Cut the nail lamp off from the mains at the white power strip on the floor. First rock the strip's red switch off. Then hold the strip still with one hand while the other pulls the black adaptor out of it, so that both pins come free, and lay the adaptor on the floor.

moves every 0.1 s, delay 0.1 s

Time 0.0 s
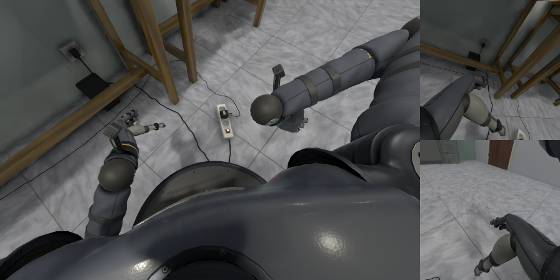C567 R565619324509587549598500482096t515488623i521606624m504606625r487607622l472604602e603549321 L449612316547549574587490452096t515512623i521394624m504394625r487393622l472396602e424624200

hold
Lt507496501i500497499m500499500
Lt537474501i501491496m500491499r500496499
Lt558443487i503475486m500478495r499487495l497496497
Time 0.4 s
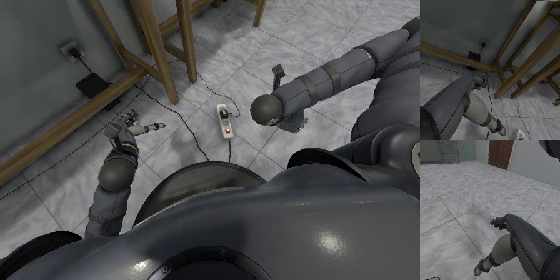C567 R565619324509587549598500482096t515488623i521606624m504606625r487607622l472604602e603549321 L449612316547549574587490452096t516511623i521394624m504394625r487393622l472396602e424624200

Lt551418467i505469479m500461482r497472485l494491493
Lt511411453i505470475m500464479r496469480l490484486
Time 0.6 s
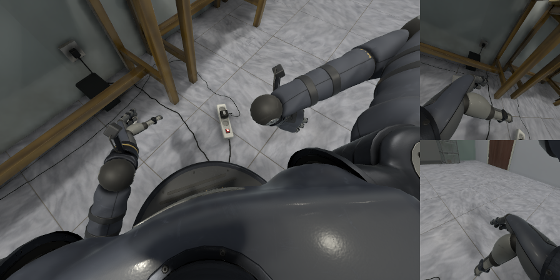C567 R565619324509587549598500482096t515488623i521606624m504606625r487607622l472604602e603549321 L449612316547549574587490452083t564476620i523379617m504378623r487385619l471395602e424624200

Lt486437463i503485485m501480487r496478484l491484485
Li501496496m501493493r498491492l494492492
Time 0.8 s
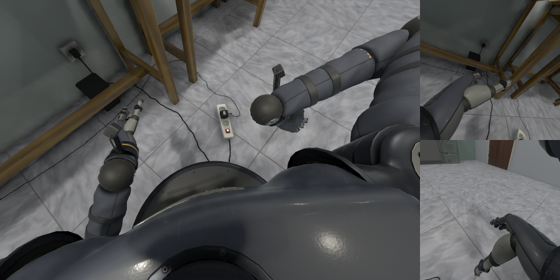C567 R565619324509587549598500482096t515488623i521606624m504606625r487607622l472604602e603549321 L449612316547549574587490452047t576418588i526361602m504352607r484362605l465386595e424624200

L500500500t487489495i501498498m500501501l497497497
Lt494502505i501507506m500530518r500512510l499501500
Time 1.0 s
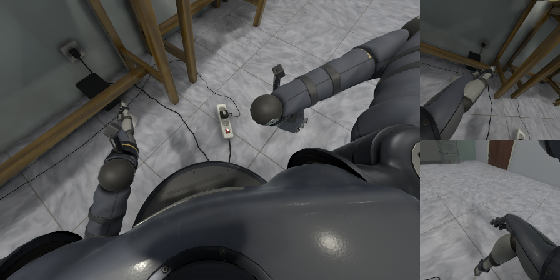C567 R565619324509587549598500482096t515488623i521606624m504606625r487607622l472604602e603549321 L449612316547549574587490452030t562400577i526360601m505350605r483358601l462382591e424624200

Lt491511513i502519515m500585512r503561520l502525513
Lt484517516i502528519m501605471r506599492l512567505
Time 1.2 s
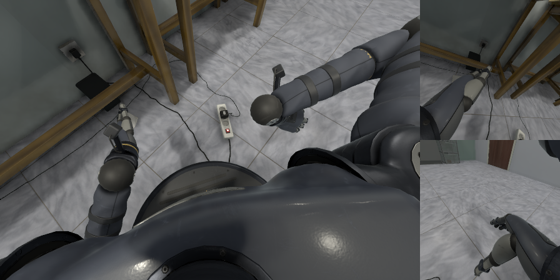C567 R565619324509587549598500482096t515488623i521606624m504606625r487607622l472604602e603549321 L449612316547549574587490452021t557401580i527363604m504367618r483365607l461383592e424624200

Lt477518513i502520513m501575441r507588450l517578471
Lt482510504i500513506r503545442l511552450
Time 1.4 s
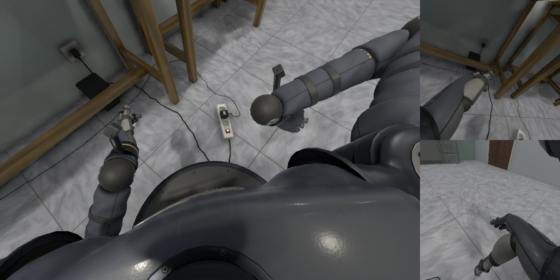C567 R565619324509587549598500482096t515488623i521606624m504606625r487607622l472604602e603549321 L449612316547549574587490451000t547412592i529381617m505450603r489440612l471430605e424624200

Lt490504499i500506502r501508465l507516461
Lt497502499m500500493l503499483
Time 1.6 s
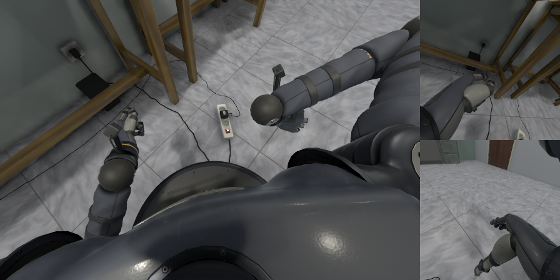C567 R565619324509587549598500482096t515488623i521606624m504606625r487607622l472604602e603549321 L449612316547549574587490451000t534418594i529388621m505460568r490464567l477464564e424624200

Lt500504502r500499494l501499495
Rt507504501i500503499m500501500 Lt500504502r500500498l500500498
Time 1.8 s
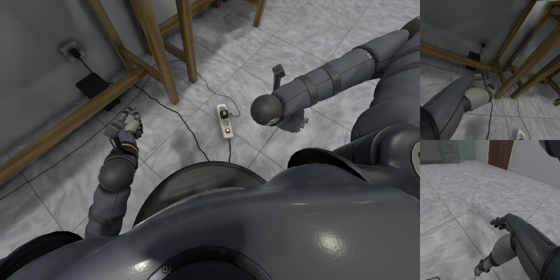C567 R565619324509587549598500482096t515488623i521606624m504606625r487607622l472604602e603549321 L449612316547549574587490451000t533419593i529390621m505460565r490463563l478463557e424624200

Rt537527501i501509496m500509499r500504499 Lr500500498l500500499
Rt558557487i503525486m500522495r499513495l497504497 Lr500499499
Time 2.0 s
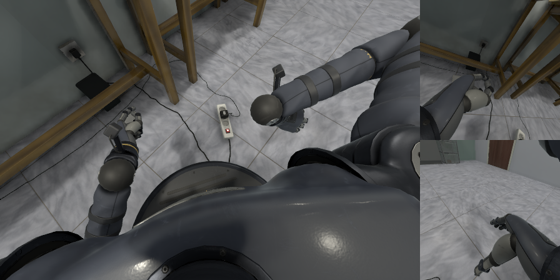C567 R565619324509587549598500482096t519490624i521607624m504607625r487607622l472604602e603549321 L449612316547549574587490451000t533421594i529390621m505460564r490463560l478463555e424624200

Rt551582467i505531479m500539482r497528485l494509493 Lr500499499
Rt511588453i505530475m500536479r495531480l490516486 Lr500499499
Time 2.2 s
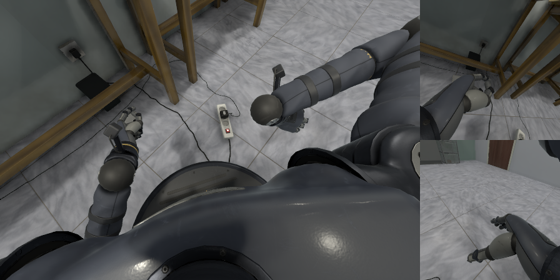C567 R565619324509587549598500482083t563524620i523621617m504622623r487615619l471605602e603549321 L449612316547549574587490451000t533422594i529390621m505460564r490463560l478463555e424624200

Rt486563463i503515485l491516485
Ri501504496m501508493r498509492l494508492
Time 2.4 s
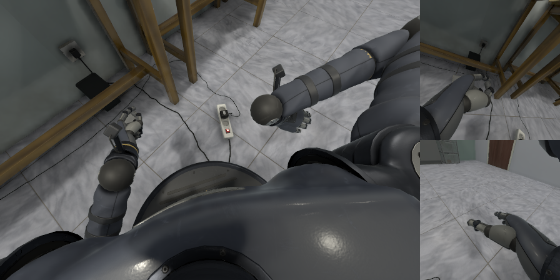C567 R565619324509587549598500482047t575582588i526639602m504648607r484637605l465614595e603549321 L449612316547549574587490451000t533422594i529390621m505460564r490462559l478463555e424624200

Rt491509494i499499502m501499500l497503497
Rt495494505i493476518m500477515r501488509l499499500
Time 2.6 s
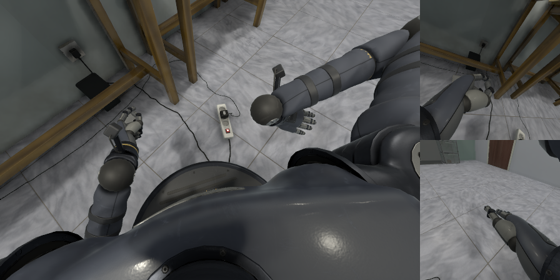C567 R565619324509587549598500482031t562600576i526640601m504652604r483642601l462618591e603549321 L449612316547549574587490451000t533422594i529390621m505460564r490462559l478463555e424624200

Rt492479512i490442527m499425517r503448520l502477512
Rt482465511i492420521m501400482r506409497l511437506
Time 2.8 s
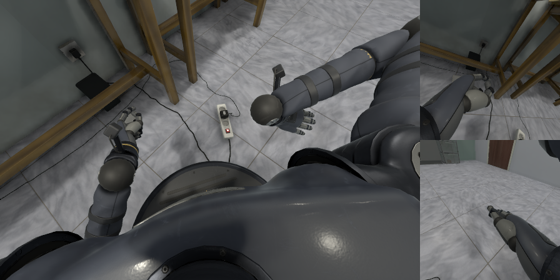C567 R565619324509587549598500482021t558597580i522628612m504638614r483635607l461617592e603549321 L449612316547549574587490451000t533422594i529390621m505460564r490462559l478463555e424624200

Rt470457501i498434507m502420455r506415459l515425477
Rt472464494i501463498m503465455r504451450l512448456
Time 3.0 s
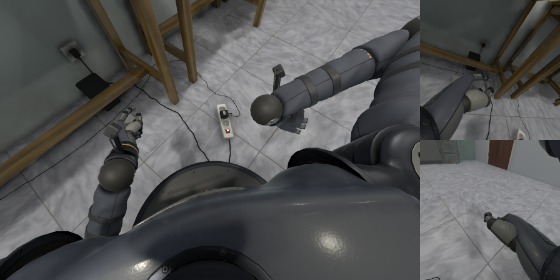C567 R565619324509587549598500482000t547576588i516574629m504560609r488568614l469573604e603549321 L449612316547549574587490451000t533422594i529390621m505460564r490462559l478463555e424624200

Rl508481465
Ri500498499m500499494l503499484
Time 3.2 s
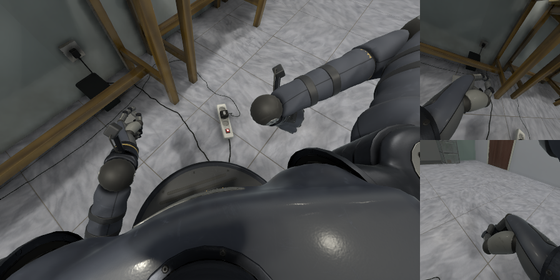C567 R565619324509587549598500482000t532556585i517555627m506544581r489541579l475540577e603549321 L449612316547549574587490451000t533422594i529390621m505460564r490462559l478463555e424624200

Rt497497498i500496499m500500498r500500494l501500495
R498501501499503501500t498498499i500496499r500500496 L502500501499501501500
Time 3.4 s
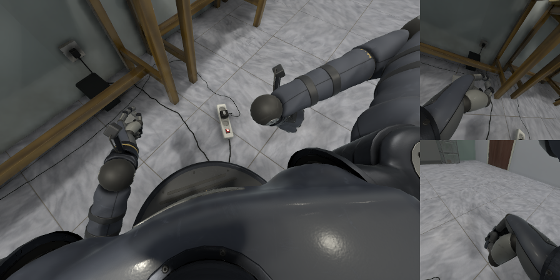C567 R565619324509587549598500482000t524546582i517551626m506543575r490540570l478539562e603549321 L449612316547549574587490451000t533422594i529390621m505460564r490462559l478463555e424624200

R495502502499508502500t499499499i500498499 L505502502498504502500
R493503503498513503500t499499498 L507503503497506502500
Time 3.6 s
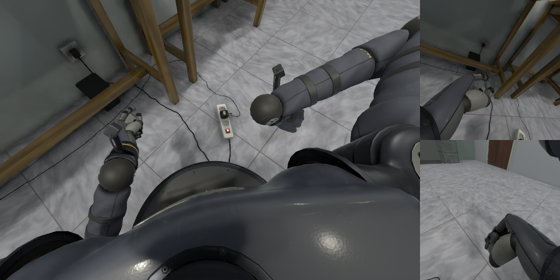C567 R564620324510587548598501478000t523545582i517549625m506544575r490540566l478539560e603549321 L450612316547550573586490450000t533422594i529390621m505460564r490462559l478463555e423624202

R492504504497515505500t498500499 L508503503496506503500
R491504505497517506500 L510503504496507504500
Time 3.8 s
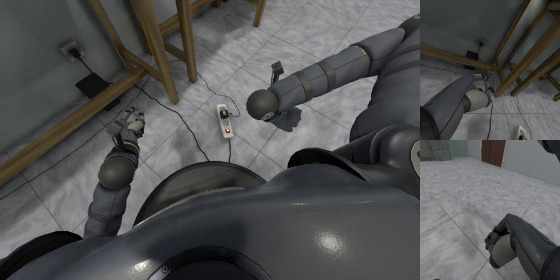C567 R563620325513588545595503468000t522544581i517548624m506544575r490540566l478539560e602550322 L452613317550552569584491447000t533422594i529390621m505460564r490462559l478463555e422624204

R490505505497519506500e492493506 L511504504495509504500
R489506505496521506500e490490507 L512505504495510504500
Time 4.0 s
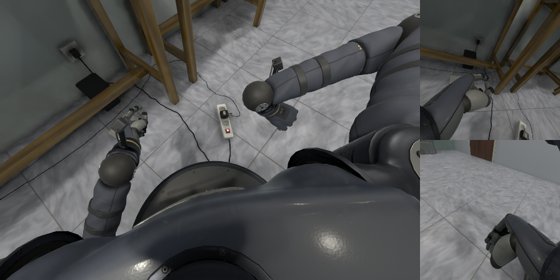C567 R561622326515590541589506455000t521544581i517548624m506544575r490540566l478539560e600548323 L454614317552556564581492442000t533422594i529390621m505460564r490462559l478463555e420624208

R488506506496523506500 L513505505495510505500
R488507506495525507500 L513506506494510505500
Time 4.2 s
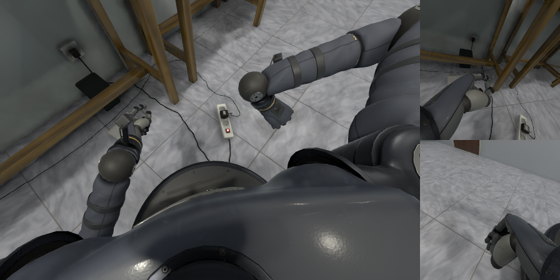C567 R559623327517592536580508441000t521544581i517548624m506544575r490540566l478539560e598547324 L457616318555560558577492436000t533422594i529390621m505460564r490462559l478463555e418624212

R488508507495526508500 L514507506493511505500
R488507507496527508500 L515506506493512506500
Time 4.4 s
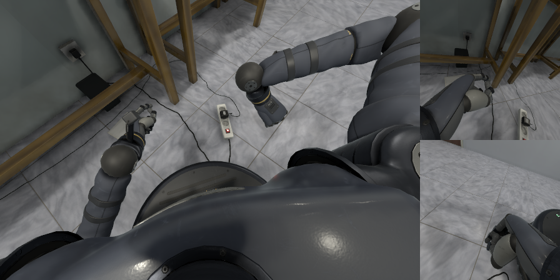C567 R556625328519594529566510426000t521544581i517548624m506544575r490540566l478539560e599549324 L460617319556565551572491431000t533422594i529390621m505460564r490462559l478463555e416624217

R488508507495527508500 L516507506493513506500
R487509508495528509500 L516508506493513506500e492496528
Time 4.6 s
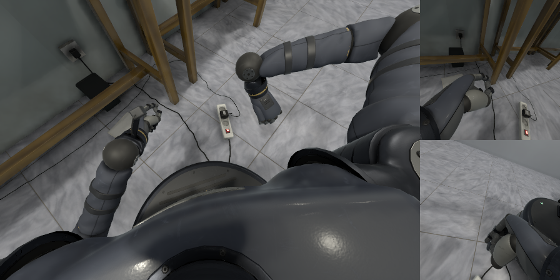C567 R554626329519595524553511416000t521544581i517548624m506544575r490540566l478539560e599549324 L463619320557569544567491427000t533422594i529390621m505460564r490462559l478463555e415623220

R487510508495529509500 L517508507493513506500e494496528
R487510507495530509500 L517509507493513506500e497496528
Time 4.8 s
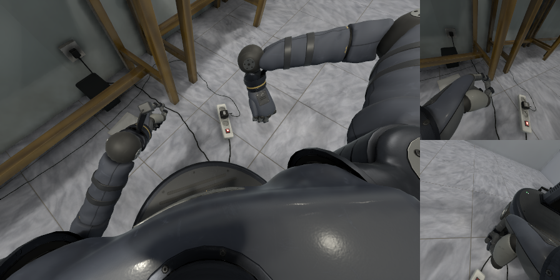C567 R550629331516598514527510404000t521544581i517548624m506544575r490540566l478539560e600552323 L467621321558575532558490419000t533422594i529390621m505460564r490462559l478463555e413622229

R487510507495530509500 L517509507492513506500
R488511507495530509500 L517509507492513506500
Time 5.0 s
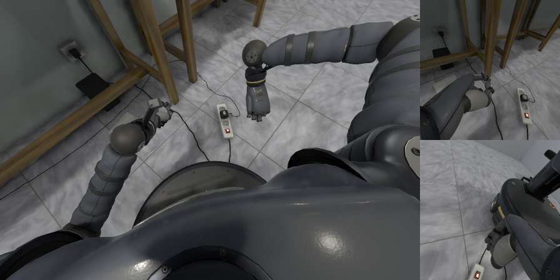C567 R547631332512599507504507400000t521544581i517548624m506544575r490540566l478539560e601553322 L471623322557579522550487415000t533422594i529390621m505460564r490462559l478463555e413621235

R488511507495531509500 L517509507493513506500
R488511506495531509500 L517510507493513506500
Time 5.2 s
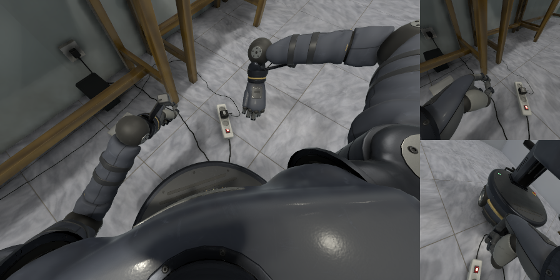C567 R544634333506600501480502402000t521544581i517548624m506544575r490540566l478539560e603556320 L475626323555583512542484411000t533422594i529390621m505460564r490462559l478463555e414620241

R489511506495530509500 L517510507493513506500
R489512506495529509500 L517510506493513506500
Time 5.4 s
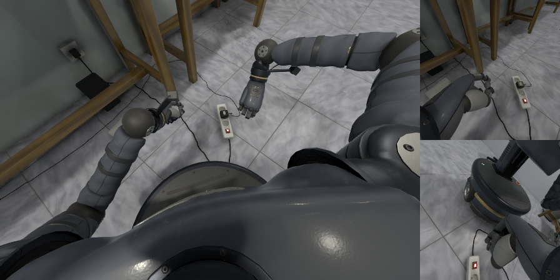C567 R541636334499600496458496409000t521544581i517548624m506544575r490540566l478539560e606558318 L478628325551586501534481408000t533422594i529390621m505460564r490462559l478463555e416619247

R490511506495529508500 L516510506493513506500
R490511505496528508500 L516510506493512506500
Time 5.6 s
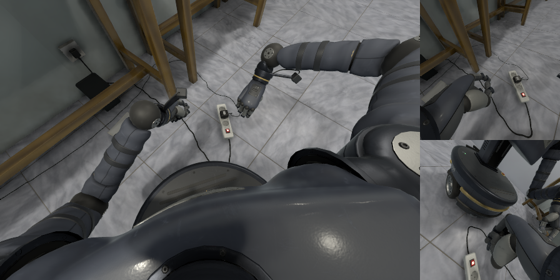C567 R538639336492599493439489421000t521544581i517548624m506544575r490540566l478539560e608560315 L482630326547588492525478406000t533422594i529390621m505460564r490462559l478463555e417617253

R490511504496527508500 L516510506493511505500
R491511504496526508500 L514510505494511505500
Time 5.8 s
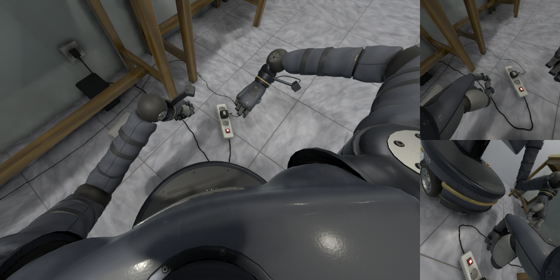C567 R536641337485598492424483437000t521544581i517548624m506544575r490540566l478539560e611561312 L485633327542589483518473405000t533422594i529390621m505460564r490462559l478463555e420616258

R491510504496524508500 L514509505494511505500
R492509503497523507500 L513508505495510505500
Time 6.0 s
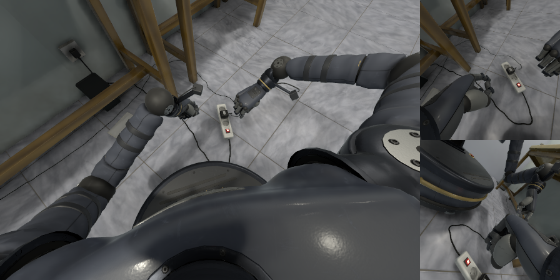C567 R534643338477597493415477453000t521544581i517548624m506544575r490540566l478539560e613563309 L488635327537590475511469405000t533422594i529390621m505460564r490462559l478463555e422614262

R492509502497522506500 L512509505495509504500
R493508502497520506500 L511508504495508504500
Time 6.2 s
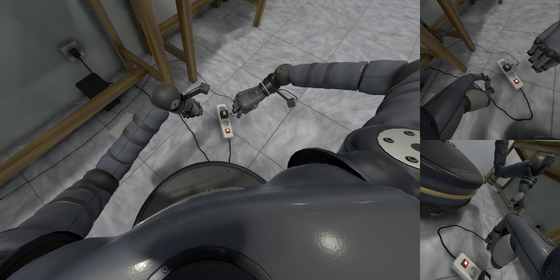C567 R531645339472596495409471469000t521544581i517548624m506544575r490540566l478539560e615564307 L491637328531590469505466406000t533422594i529390621m505460564r490462559l478463555e425613266

R493507502497518506500 L510507503496508504500
R495507502498515505500 L508506503497507503500
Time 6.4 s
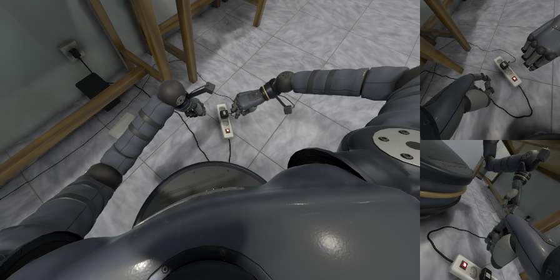C567 R530647339467594497407466484000t521544581i517548624m506544575r490540566l478539560e616566305 L493639329526589464500462407000t533422594i529390621m505460564r490462559l478463555e427611269

R496506502498513504500 L507506503497505502500
R497504501499509502500 L505503502498503502500
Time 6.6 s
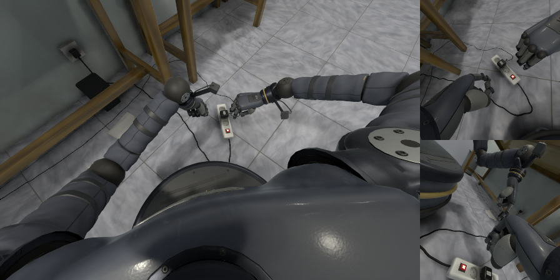C567 R529648340463593499407463495000t521544581i517548624m506544575r490540566l478539560e617567303 L495640329522589460496460409000t533422594i529390621m505460564r490462559l478463555e429610271

R498501500500504501500
L500500500
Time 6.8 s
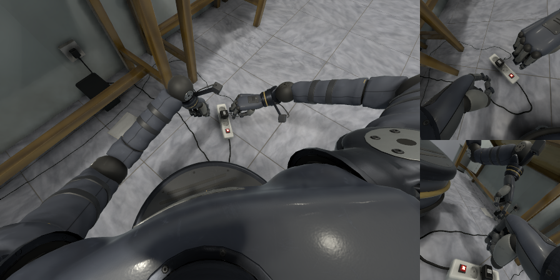C567 R528649340462593500407462501000t521544581i517548624m506544575r490540566l478539560e617567303 L496641330520589458495459409000t533422594i529390621m505460564r490462559l478463555e430610272

R500500500
hold
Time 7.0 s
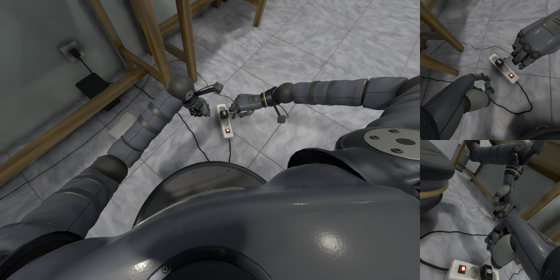C567 R528649340462592501408462501000t521544581i517548624m506544575r490540566l478539560e617567303 L496641330520589459495459409000t533422594i529390621m505460564r490462559l478463555e430610272

R500502500 L500502500
R500508500e499506502 L500508500e498506501
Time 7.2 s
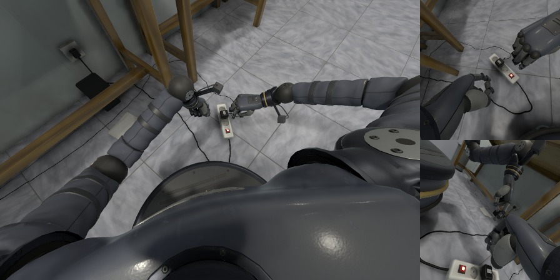C567 R528649340462592501408462501000t521544581i517548624m506544575r490540566l478539560e617567303 L496641330520589459495459409000t533422594i529390621m505460564r490462559l478463555e430610272

R500515500e500514501 L500515500e498514501
R500521500e500520500 L500521500e499520500
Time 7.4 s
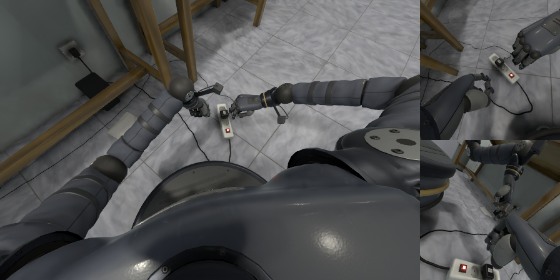C567 R528650340462592501408462501000t521544581i517548624m506544575r490540566l478539560e617567303 L496641330520589459495459409000t533422594i529390621m505460564r490462559l478463555e429610272

R500525499e499523501 L500525500e500522498
R500523500e499522501 L500524500e500521499
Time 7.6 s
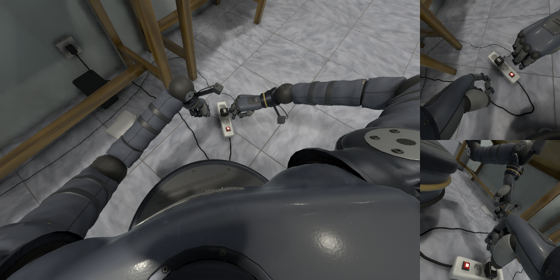C567 R528651340462592500408462501000t521544581i517548624m506544575r490540566l478539560e617568303 L496642330520589459495459409000t533422594i529390621m505460564r490462559l478463555e429610272

R500520500e500520500 L500520500e499520500
R500520500e500520500 L500520500e500520500
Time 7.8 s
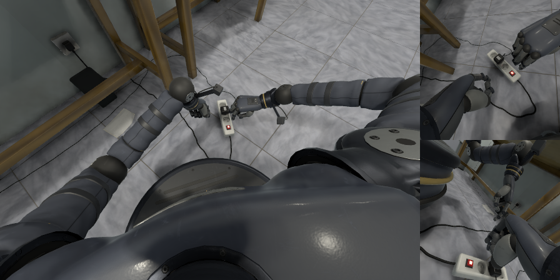C567 R528651340462592500408462501000t521544581i517548624m506544575r490540566l478539560e617568303 L496642330520589459495459409000t533422594i529390621m505460564r490462559l478463555e429610272

R500520500e500520500 L500520500e500520500
R500519500e500520500 L500519500e500520500
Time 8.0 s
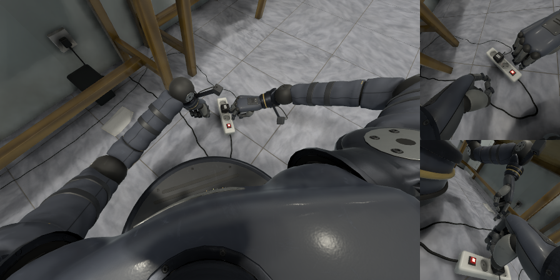C567 R528651340462592500408462501000t521544581i517548624m506544575r490540566l478539560e616567303 L496643330520589459495459409000t533422594i529390621m505460564r490462559l478463555e429609271

R500518500e501520500 L500518500e500520500
R500520500e500520500 L500520500e500521500
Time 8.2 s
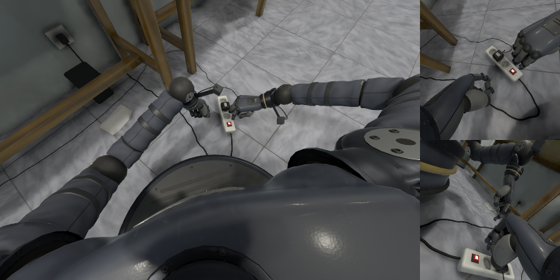C567 R528651340462592500408462501000t521544581i517548624m506544575r490540566l478539560e617568303 L496642330520589459495459409000t533422594i529390621m505460564r490462559l478463555e429610271

R500518500e501519500 L500518500e500520501
R500512500e502516499 L500513500e500517502
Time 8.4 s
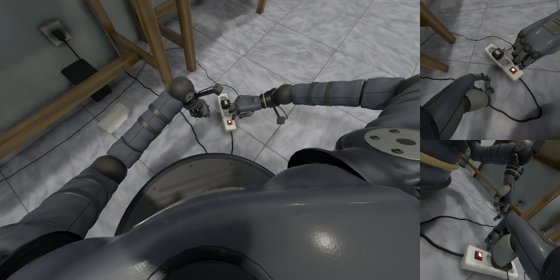C567 R528650340462592500408462501000t521544581i517548624m506544575r490540566l478539560e617568303 L496642330520589459495459409000t533422594i529390621m505460564r490462559l478463555e429610272

R500505500 Le500509502
hold
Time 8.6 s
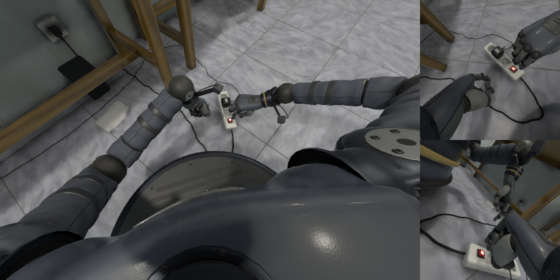C567 R528649340462592500408462501000t521544581i517548624m506544575r490540566l478539560e617567303 L496640330521589459495459409000t533422594i529390621m505460564r490462559l478463555e429609272

hold
hold
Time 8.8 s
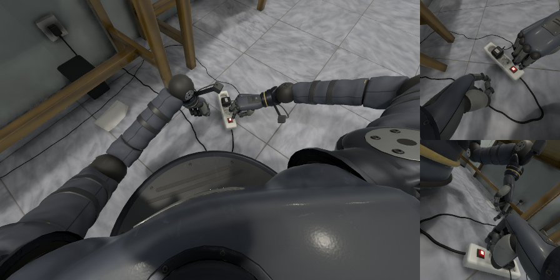C567 R528649340462592501408462501000t521544581i517548624m506544575r490540566l478539560e617567303 L496640330521589459495459409000t533422594i529390621m505460564r490462559l478463555e429609272

hold
R498508505
R497515510
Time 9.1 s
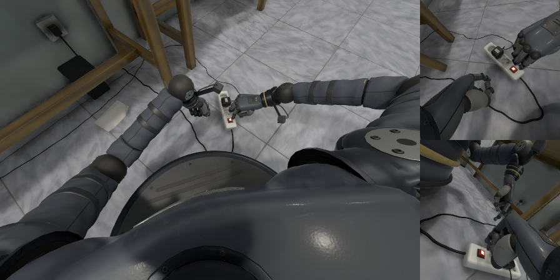C567 R528649341462592501408462501000t521544581i517548624m506544575r490540566l478539560e616568304 L496640330521589459495459409000t533422594i529390621m505460564r490462559l478463555e429609272

R497520508
R499521504500499500500
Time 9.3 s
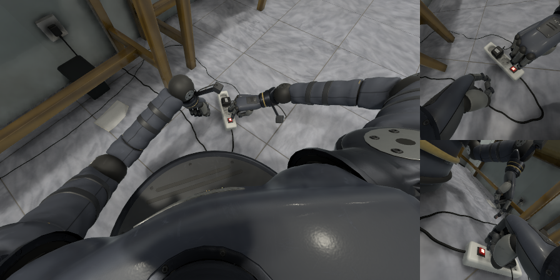C567 R527653343462592500408462501000t521544581i517548624m506544575r490540566l478539560e614571305 L496641330520589459495459409000t533422594i529390621m505460564r490462559l478463555e429609272

R500518501
R500513500
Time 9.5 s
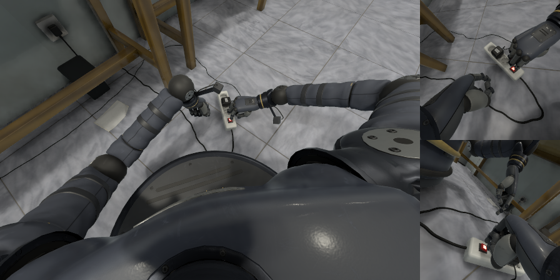C567 R527658343462592500408462500000t521544581i517548624m506544575r490540566l478539560e612574306 L496641330520589459495459409000t533422594i529390621m505460564r490462559l478463555e429609272

R500511498
R501511497
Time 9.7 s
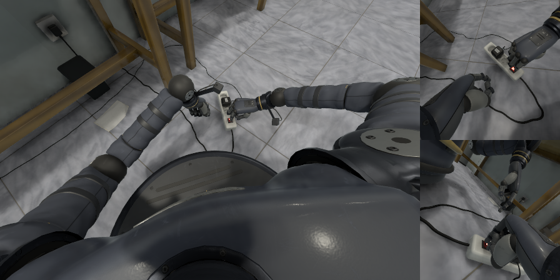C567 R527660343461592500408461500000t521544581i517548624m506544575r490540566l478539560e612575306 L496641330520589459495459409000t533422594i529390621m505460564r490462559l478463555e429609272

R502514496i499503501
R502518495
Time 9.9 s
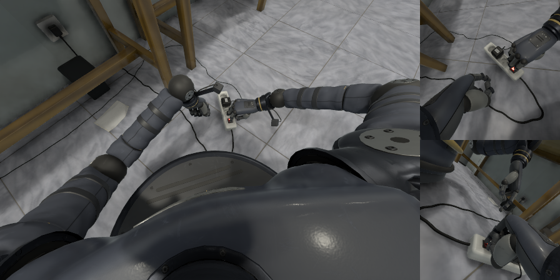C567 R527660344461592500408461500000t521544581i517548624m506544575r490540566l478539560e612575306 L496640330521589459495459409000t533422594i529390621m505460564r490462559l478463555e429610272

R501517497
R501517497
